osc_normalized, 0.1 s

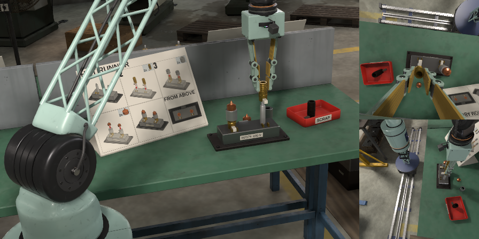R 585 -675 1049, 0 0 -100, 4 100 0, 27. Camera -969 -83 1691, 89 -17 -42, -22 -97 -7

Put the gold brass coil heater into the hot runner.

[0.000, -0.001, -0.030, 0.000, 0.000, 0.000, 0.80]
